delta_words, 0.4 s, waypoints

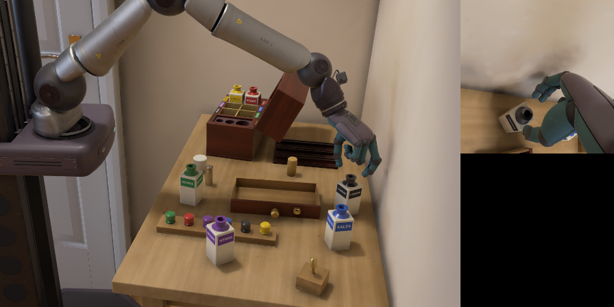R 296 543 1024, 0 100 0, 84 0 -55, 49, tips 15 15 124, 24 79 125, 7 79 125, -10 40 66, -21 39 59. Base. Camera 667, 1 45 89, 100 -3 0

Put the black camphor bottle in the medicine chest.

R down 24 away 2 ccw 1 close 11t500506500i500495500m500495500r500500499l500500500 B500500500
